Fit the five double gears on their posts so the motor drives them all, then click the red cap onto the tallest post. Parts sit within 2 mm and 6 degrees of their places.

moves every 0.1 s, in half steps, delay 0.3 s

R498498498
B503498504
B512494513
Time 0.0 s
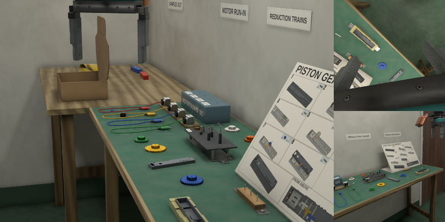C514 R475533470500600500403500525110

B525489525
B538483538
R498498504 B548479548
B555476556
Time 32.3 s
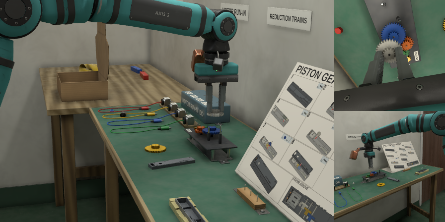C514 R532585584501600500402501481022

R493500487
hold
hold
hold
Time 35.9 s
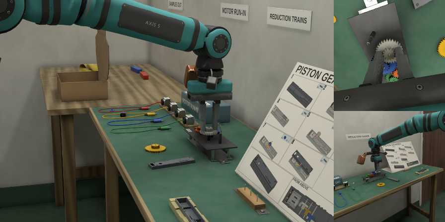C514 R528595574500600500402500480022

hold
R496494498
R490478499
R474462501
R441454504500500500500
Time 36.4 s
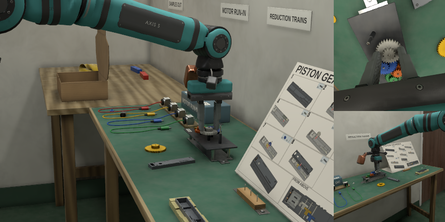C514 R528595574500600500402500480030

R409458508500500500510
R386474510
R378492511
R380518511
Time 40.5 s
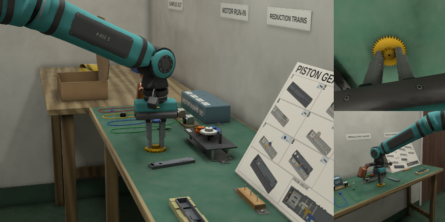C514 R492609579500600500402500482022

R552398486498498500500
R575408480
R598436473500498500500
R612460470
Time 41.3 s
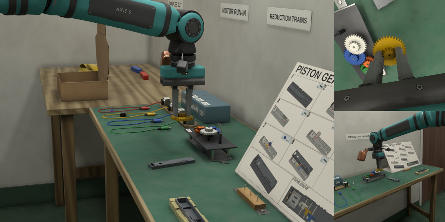C514 R515584573500600500402500481022

R564506481
R544508487
R523504492
R509500495
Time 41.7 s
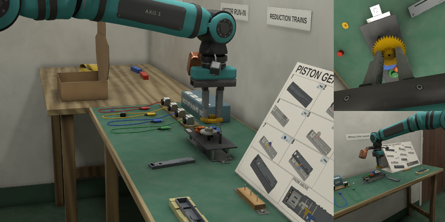C514 R531585569499600500402500480022

hold
R498498498
hold
hold
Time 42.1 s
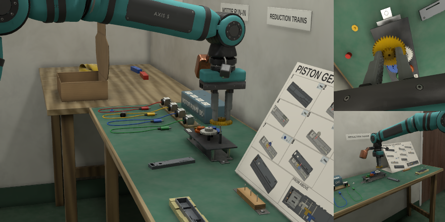C514 R535586567500600500402500480022

hold
R498500498
R496504498
R496506498
R498508498
R498510498
R498510498
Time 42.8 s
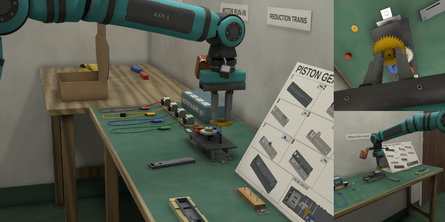C514 R535587567500600500402500480022

R498512498
R498510498
R498510498
R498510498
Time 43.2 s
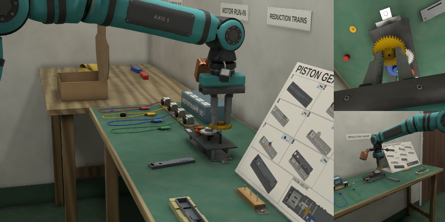C514 R535589568500600500402500480022

R498510498
R498510498
R498510498
R498506498
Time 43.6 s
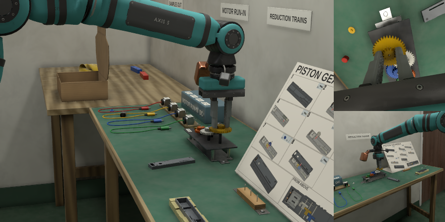C514 R535592568500600500402500480022

R500502498
hold
hold
R498500498500500500510
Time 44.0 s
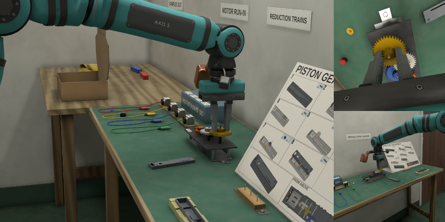C514 R535593568500600500402500480022

R498500498500500500508
hold
hold
R500484500
R506462501
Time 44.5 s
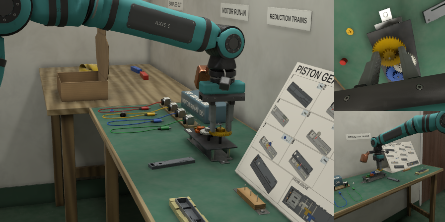C514 R535594567500600500402500480030

R527444511500498500500
R558436524500496500500
R588448540500496500504
R607472548500496500500
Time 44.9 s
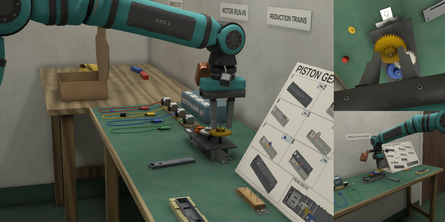C514 R536589568500600500402500479030

R611506551500494500500
R603542548500494498500
R580570537500494498500
R552584522500494498500
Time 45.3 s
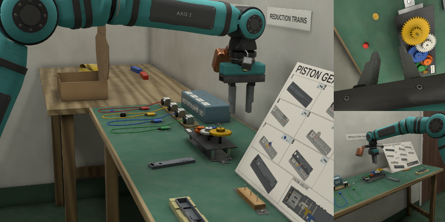C514 R554583576500600500403500477034

R527576509
R512560503500496500500
R504536500
hold
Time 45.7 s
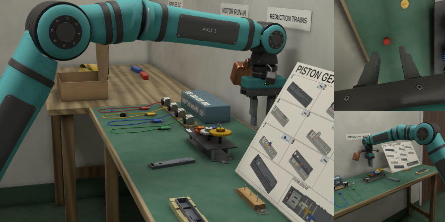C514 R565595581500600500404500474034

R498504498
hold
hold
hold
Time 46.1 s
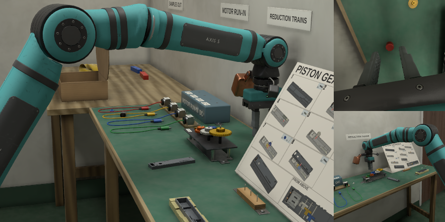C514 R566601581500600500404500472034

R498510498
R498524498
R498534500
R498534500
R498526498
R498518498
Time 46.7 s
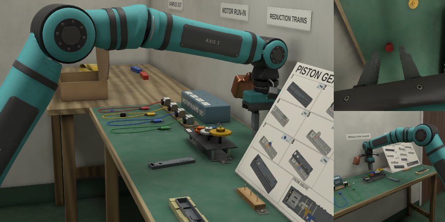C514 R566604581500600500404500472034

R498508498
hold
hold
R498496498502500498473
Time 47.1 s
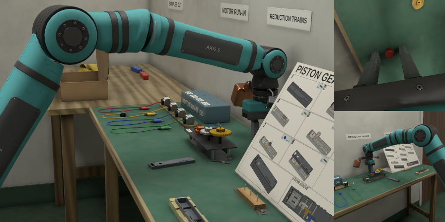C514 R566609581500600500404500472034

hold
hold
R500496498500500500500
hold
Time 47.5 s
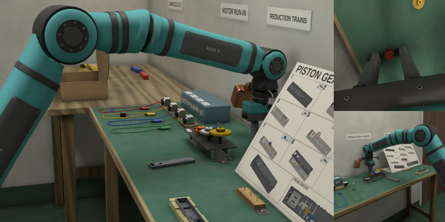C514 R565610581500600500404500472034

hold
hold
hold
hold
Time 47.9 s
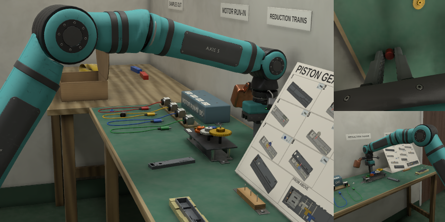C514 R566610581500600500404500472015

hold
R496476498
R494450497
R487416492
R475396487
R452392477
R428404464
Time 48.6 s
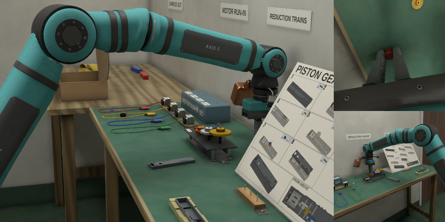C514 R565605581500600500404500472015

R405436453
R393466448
R397490450
R410500458
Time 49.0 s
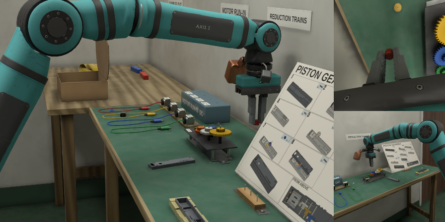C514 R556588577501600500404501472015

R433506468
R454508479
R477508487
hold
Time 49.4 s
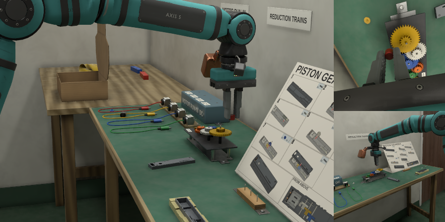C514 R539586569501600500404501472015

hold
hold
R498496498
hold
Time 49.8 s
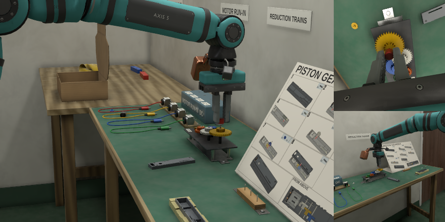C514 R535587567500600500404500472015

R496500498
R496504498
R498508498
R498508498
R500508498
R498506500
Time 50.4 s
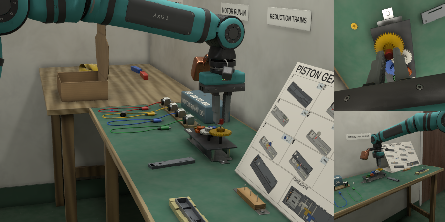C514 R535588567500600500404500472015

R498506498
R498504498
hold
hold
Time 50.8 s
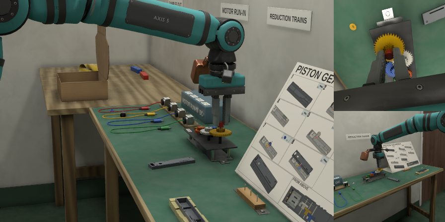C514 R535590567500600500404500472015

R498504498
R498508498
R498512498
R498516498
R498520498
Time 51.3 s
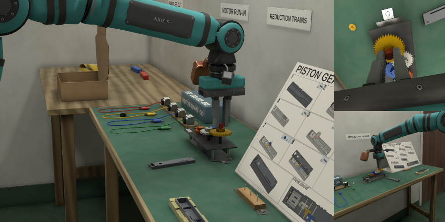C514 R535590567500600500404501472015

R498522498
R498522498
hold
R498516498
hold
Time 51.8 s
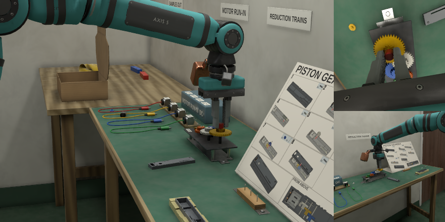C514 R535591567501600500404501472016

hold
hold
R498506498
R498500498500500500510
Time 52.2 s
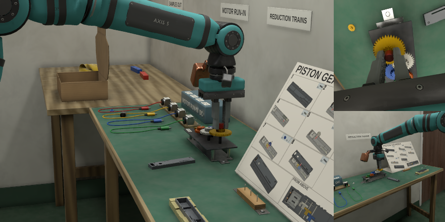C514 R535592567500600500404501472015

R498498498500500500506
hold
hold
R498494498
R498486498
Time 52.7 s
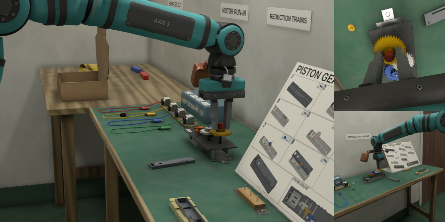C514 R535592567500600500404500472022

R498476498
R498472498
R498474498
hold
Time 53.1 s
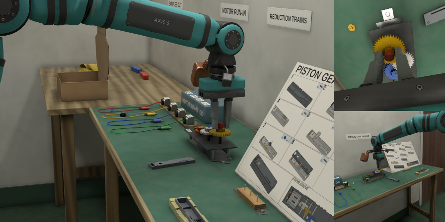C514 R535590567500600500404500472021

hold
hold
R498496498500500500479
hold
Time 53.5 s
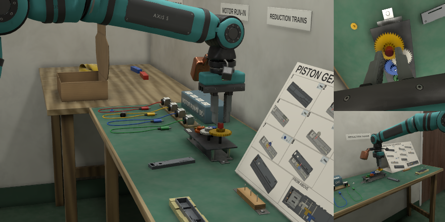C514 R535588567500600500404500472021

hold
hold
hold
R500502500
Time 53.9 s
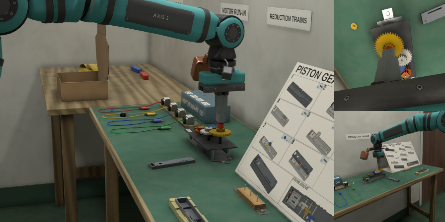C514 R535587567500600500404500472000

R500506500
R498510498
R498510498
R498516498
R498520498
R498524498
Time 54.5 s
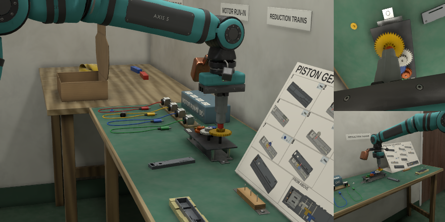C514 R535588568501600500404501472000

R498528498
R498532498
R498534498
hold
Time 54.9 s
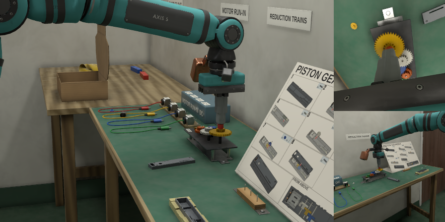C514 R535588568501600501404501472000

hold
R498512498
R498486498
R496444496
R491400493500500500540
R470376481500500500540
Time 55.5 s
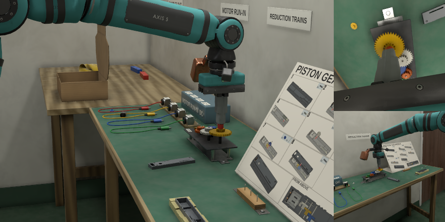C514 R535588568500600500404500472000

R451384472500500500540
R441414467500500500533
R443444468
R462472478
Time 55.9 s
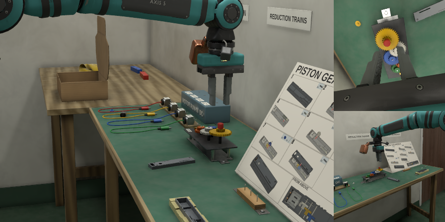C514 R531571566500600500404500472046

hold
hold
hold
hold
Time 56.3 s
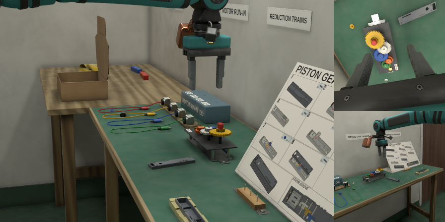C514 R524564562500600500404500472060

hold
hold
hold
hold
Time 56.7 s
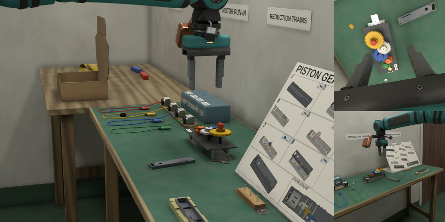C514 R524564562500600500404500472060

hold
hold
hold
hold
